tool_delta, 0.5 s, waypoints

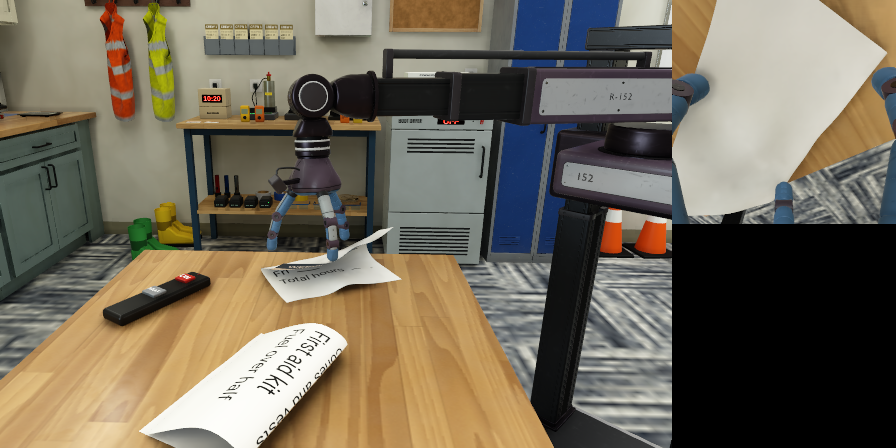R -32 300 810, 4 99 -9, -38 10 92, 138, tips 0 -71 147, 69 40 147, -69 40 147. Camera 1260, 0 31 95, 100 -1 0

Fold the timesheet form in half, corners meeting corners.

R500500500500500500471t500500500i481488504m520489504
